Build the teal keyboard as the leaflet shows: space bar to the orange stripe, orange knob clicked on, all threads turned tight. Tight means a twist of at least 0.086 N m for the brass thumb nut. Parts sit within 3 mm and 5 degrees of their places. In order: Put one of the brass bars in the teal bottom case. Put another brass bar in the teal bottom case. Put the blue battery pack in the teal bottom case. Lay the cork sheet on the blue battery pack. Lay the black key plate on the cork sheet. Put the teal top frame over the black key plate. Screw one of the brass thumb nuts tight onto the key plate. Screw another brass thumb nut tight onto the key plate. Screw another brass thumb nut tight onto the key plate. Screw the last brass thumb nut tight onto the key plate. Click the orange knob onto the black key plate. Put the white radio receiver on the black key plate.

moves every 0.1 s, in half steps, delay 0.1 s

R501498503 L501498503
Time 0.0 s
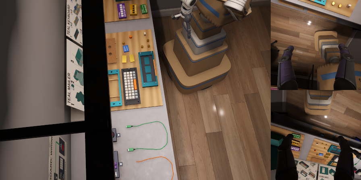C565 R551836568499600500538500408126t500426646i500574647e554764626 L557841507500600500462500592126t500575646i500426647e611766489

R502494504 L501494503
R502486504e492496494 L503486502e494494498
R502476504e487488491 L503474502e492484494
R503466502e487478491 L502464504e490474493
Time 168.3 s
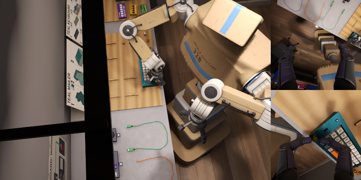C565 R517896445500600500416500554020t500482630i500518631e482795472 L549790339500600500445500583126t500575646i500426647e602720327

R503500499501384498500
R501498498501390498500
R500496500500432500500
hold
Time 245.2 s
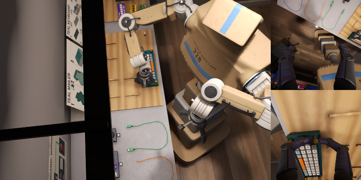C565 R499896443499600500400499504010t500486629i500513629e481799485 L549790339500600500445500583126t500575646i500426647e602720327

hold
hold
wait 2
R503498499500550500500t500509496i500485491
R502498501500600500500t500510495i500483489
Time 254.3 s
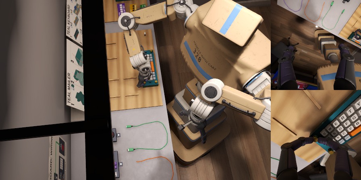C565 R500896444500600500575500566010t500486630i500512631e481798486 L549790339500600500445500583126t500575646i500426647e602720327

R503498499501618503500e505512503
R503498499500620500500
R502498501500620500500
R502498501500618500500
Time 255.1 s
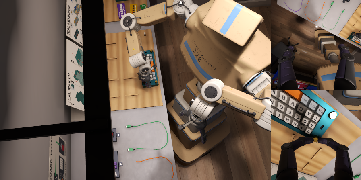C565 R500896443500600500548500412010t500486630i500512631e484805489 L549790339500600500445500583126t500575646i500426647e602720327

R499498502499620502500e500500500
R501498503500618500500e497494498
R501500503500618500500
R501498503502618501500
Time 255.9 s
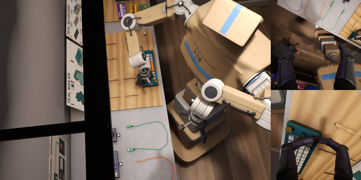C565 R499896443500600500409500458010t500486630i500512631e484806490 L549790339500600500445500583126t500575646i500426647e602720327

hold
hold
Rt500509495i500485491
R501498503500494500500t500503498i500494497
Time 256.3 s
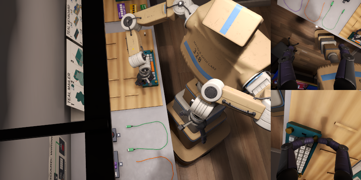C565 R499896443500600500408500460010t500486630i500512631e484806490 L549790339500600500445500583126t500575646i500426647e602720327

R501498503500488500500t500499500i500501500
R501500503500476500500t500497500i500503500
R502500501500440500500t500495500i500505500
R503498499500404500500
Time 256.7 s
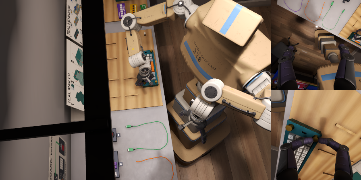C565 R499896443500600500415500447013t500484630i500514631e484806490 L549790339500600500445500583126t500575646i500426647e602720327

R503498499498386499500i500503500
R503496499498380499500e492482490
R503496499500384500500t500501500
R503496499500382500500t500501500
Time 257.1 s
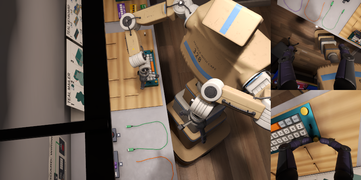C565 R499896443500600500484500401020t500481630i500517631e483803489 L549790339500600500445500583126t500575646i500426647e602720327

R504498501501382498500
R503498502501382498500e492480487
R502498501500384500500
R502496501498384499500
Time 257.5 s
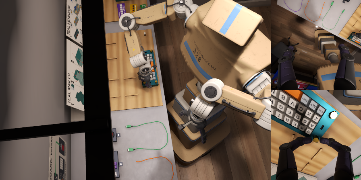C565 R499896443500600500566500425019t500482630i500518631e482800486 L549790339500600500445500583126t500575646i500426647e602720327

R503496502499382497500
R503498502500382500500
R502498501500382500500e495482482
R502498501500382500500
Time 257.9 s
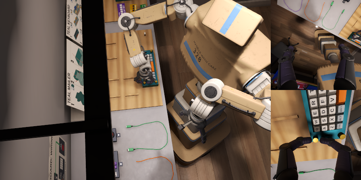C565 R500896444500600500600500503019t500482630i500518631e481797485 L549790339500600500445500583126t500575646i500426647e602720327

R500496500500382500500
R502496501500384500500
R502498501500382500500e495480482
R500498500498384499500
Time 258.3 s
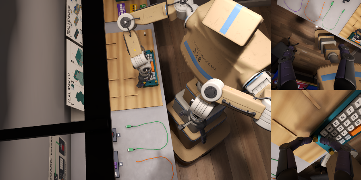C565 R500896444500600500561500579019t500482630i500518631e480793482 L549790339500600500445500583126t500575646i500426647e602720327

R502498501501382498500
R502498501501384498500e500496493
R499496502500384500500
R501496503498382499500e501500503
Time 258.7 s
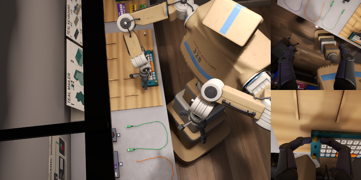C565 R499896444500600500478500597019t500482630i500518631e479790479 L549790339500600500445500583126t500575646i500426647e602720327

R500498500498380499500
R502498501500382500500e502506501
R501498498500382500500
R503498499501392498500
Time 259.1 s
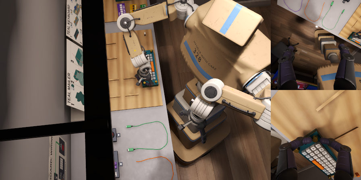C565 R499896444500600500410500544019t500482630i500518631e479790479 L549790339500600500445500583126t500575646i500426647e602720327

R501496498500432500500
R502496501500476500500
R502498501
hold
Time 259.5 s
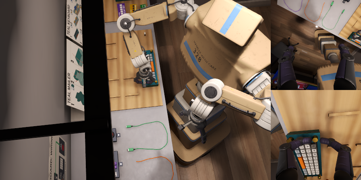C565 R499896443500600500400500503019t500482630i500518631e479789477 L549790339500600500445500583126t500575646i500426647e602720327

Rt500505500i500495500
R502496501500502500500
Ri500495500
R502498501500502500500t500498500i500495500
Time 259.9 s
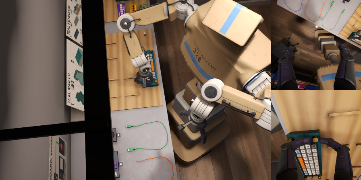C565 R499896443500600500400500504013t500484631i500514631e479789477 L549790339500600500445500583126t500575646i500426647e602720327

R502498501500512500500t500501498i500497498
R501498503499552502500t500506496i500490494
R502498501499594502500t500512493i500485489
R503496502500614500500t500512493i500483489
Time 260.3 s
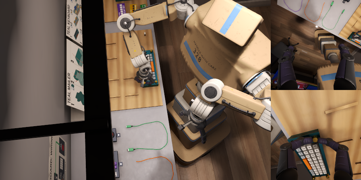C565 R499896444500600500405500530010t500485630i500512630e479790478 L549790339500600500445500583126t500575646i500426647e602720327

R502496501500620500500t500512493
R502496501501616503500t500512493i500482489
R502496501501618503500
R502496501499618502500e503512509
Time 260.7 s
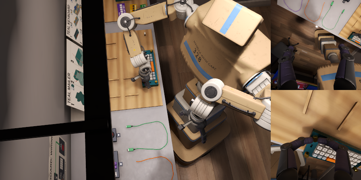C565 R499896444500600500463500593010t500485630i500512630e480794482 L549790339500600500445500583126t500575646i500426647e602720327

R502496501500620500500
R503496499502618501500
R503496499502620501500
R502496501499618502500
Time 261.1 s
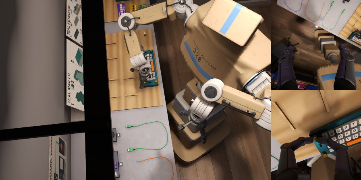C565 R500896444500600500550500586010t500485630i500512631e481797485 L549790339500600500445500583126t500575646i500426647e602720327

R502498501499616502500
R502498501502618501500e503510502
R502498501502618501500
R502498501500616500500
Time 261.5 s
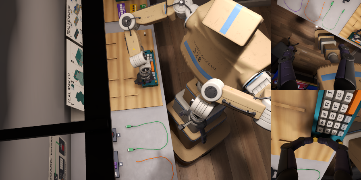C565 R500896443500600500599500515010t500486630i500512631e482801487 L549790339500600500445500583126t500575646i500426647e602720327

R502498501500618500500
R502498501502618501500
R502498501502620501500
R502498501501618503500e500500500
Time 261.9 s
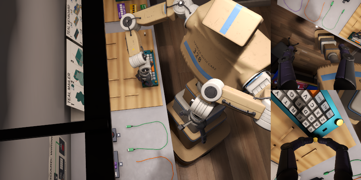C565 R499896443500600500574500433010t500486630i500512631e483804488 L549790339500600500445500583126t500575646i500426647e602720327

R502498501501620503500e497494498
R502498501500618500500
R502498504500620500500e498498499
R502498504500618500500
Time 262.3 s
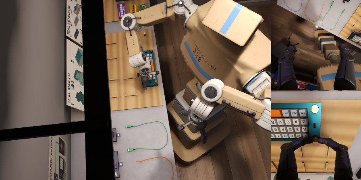C565 R499896443500600500493500400010t500486630i500512631e484805489 L549790339500600500445500583126t500575646i500426647e602720327

R503498502502618501500
R503498502502620501500e505510503
R503498502501612503500
R503498502499568502500
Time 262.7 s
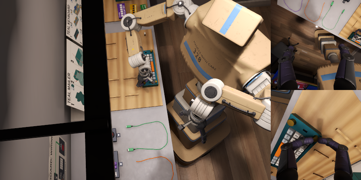C565 R499896443500600500418500442010t500486630i500512631e484806489 L549790339500600500445500583126t500575646i500426647e602720327

R503498502500524500500
hold
hold
R503498502500496500500t500509495i500486491
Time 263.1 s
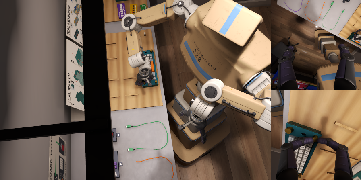C565 R499896443500600500408500461010t500486630i500512631e485807490 L549790339500600500445500583126t500575646i500426647e602720327

R503498502500494500500t500503498i500495497
R503498502500490500500t500499500i500501500
R503498502498476499500t500496500i500503500
R504498501498438499500t500495500i500505500
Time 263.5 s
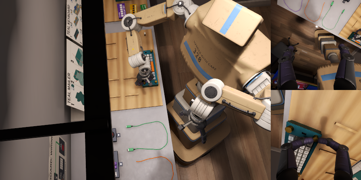C565 R499896443500600500411500455011t500485630i500513631e485807490 L549790339500600500445500583126t500575646i500426647e602720327

R503498499500402500500
R503498499500388500500e492484487
R504496498498382499500i500502500
R503496499499382497500t500501500i500501500
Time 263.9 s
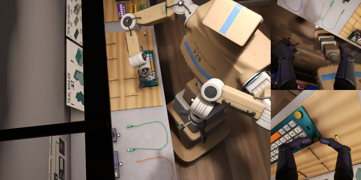C565 R499896443500600500462500407020t500481630i500517631e484805489 L549790339500600500445500583126t500575646i500426647e602720327

R502498501500384500500
R503498499500382500500e492482487
R504496501500380500500
R502496501500382500500
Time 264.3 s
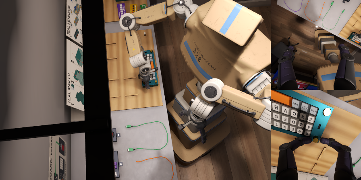C565 R500896443500600500548500412020t500482630i500518631e482802487 L549790339500600500445500583126t500575646i500426647e602720327

R502498501501384498500
R502498501499384497500
R502496501498380499500e493478485
R502496501500382500500
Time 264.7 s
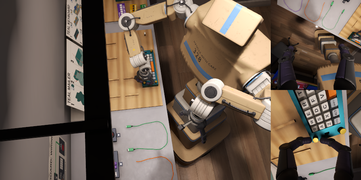C565 R500896443500600500600500493020t500482630i500518631e481797485 L549790339500600500445500583126t500575646i500426647e602720327

R502496501500384500500
R502498501500384500500
R502498501500380500500
R502496501498384499500
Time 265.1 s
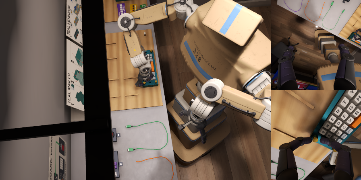C565 R500896444500600500576500565020t500482630i500518631e480795483 L549790339500600500445500583126t500575646i500426647e602720327

R502496501501384498500e495480487
R500498500500386500500
R500498500500382500500
R502496501500382500500e499494494
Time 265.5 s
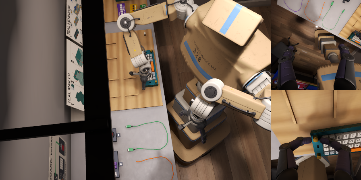C565 R499896444500600500487500599020t500482630i500518631e479791479 L549790339500600500445500583126t500575646i500426647e602720327

R502496501498384499500
R501498503499382497500e501500498
R500498500501382498500
R500498500500384500500
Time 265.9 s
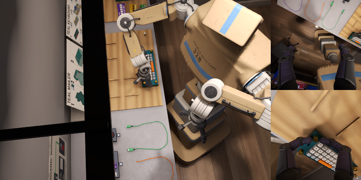C565 R499896444500600500422500562020t500482630i500518631e479790479 L549790339500600500445500583126t500575646i500426647e602720327

R501496498500392500500
R503496499500430500500
hold
hold
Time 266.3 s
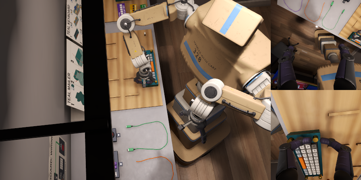C565 R499896443500600500400500504020t500482630i500518631e479788476 L549790339500600500445500583126t500575646i500426647e602720327

R502498501500500500500
hold
Rt500505500i500495500
hold
Ri500495500
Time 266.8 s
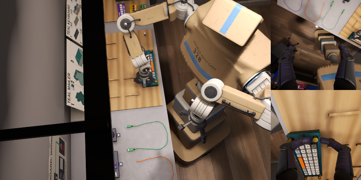C565 R499896443500600500400500504016t500484630i500516631e479788476 L549790339500600500445500583126t500575646i500426647e602720327

R502496501500502500500t500498500i500495500
R500496500500512500500t500500499i500496498
R502498501500550500500t500506496i500489493
R503498502499588502500t500513493i500483488
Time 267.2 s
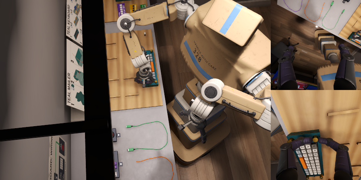C565 R499896443500600500401500513012t500484630i500512631e479788476 L549790339500600500445500583126t500575646i500426647e602720327

R503496502499606502500t500513492i500482488
R503496502500608500500t500514492i500480487
R503496502500610500500
R503496502502610501500i500479486
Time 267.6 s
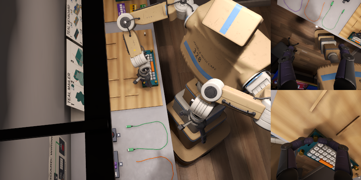C565 R499896444500600500439500579010t500486630i500512630e479791481 L549790339500600500445500583126t500575646i500426647e602720327

R503496502502610501500e503512507
R503496502501610503500
R504498501501610503500
R504498501500608500500
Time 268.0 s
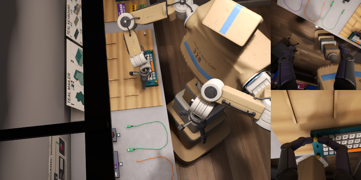C565 R499896444500600500518500598010t500486630i500512631e480795483 L549790339500600500445500583126t500575646i500426647e602720327

R504498501500612500500
R504498501502612501500e504512505
R504498501501612503500
R503498499501608503500
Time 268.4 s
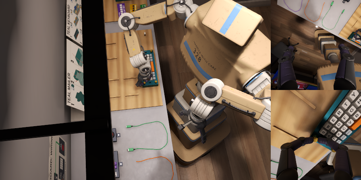C565 R499896444500600500585500552010t500486630i500512631e481798486 L549790339500600500445500583126t500575646i500426647e602720327

R503498499500608500500
R503498499500606500500
R503498499500592500500e503508502
R502498501500578500500
